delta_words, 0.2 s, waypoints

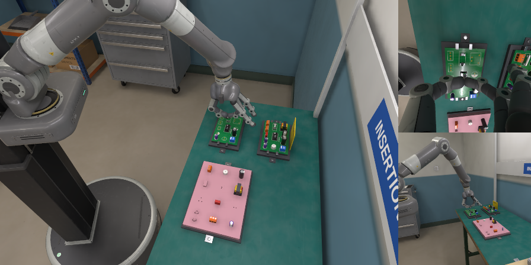R 88 739 783, 13 99 -4, 95 -13 -27, 0, tips 0 -12 158, 30 101 173, 0 9 160, -30 105 172. Camera 811, -3 73 69, 100 4 0

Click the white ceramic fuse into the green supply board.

R right 9 down 16 away 27 tipaway 0 open 1t500503499i500500500m500496498r500506495
